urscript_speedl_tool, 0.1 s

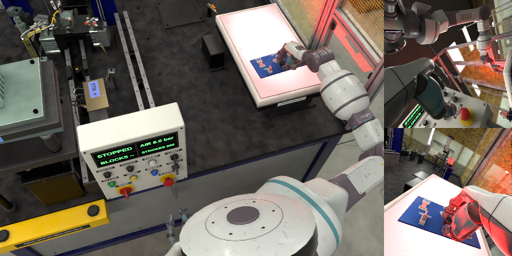R 401 1203 1129, -18 96 22, -22 -26 94, 13, tips 21 40 153, 35 74 155, 9 74 155. L -66 1233 426, -9 -14 99, -65 76 5, 50, tips 21 -23 153, 30 -93 154, 6 -93 154. Base. Camera 1413, -1 84 54, 100 1 0

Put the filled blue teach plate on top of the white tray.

speedl(in_tool([0.000, 0.000, 0.000, 0.00, 0.00, 0.00]), a=5) # right
rq_move(226) # right
set_thumb([0.000, 0.000, 0.000]) # right
set_index([0.000, 0.000, 0.000]) # right
set_middle([0.000, 0.000, 0.000]) # right
speedl(in_tool([0.000, 0.000, 0.000, 0.00, 0.00, 0.00]), a=5) # left
rq_move(147) # left
set_thumb([0.000, 0.000, 0.000]) # left
set_index([0.000, 0.000, 0.000]) # left
set_middle([0.000, 0.000, 0.000]) # left
set_base([0.000, 0.000, 0.00])
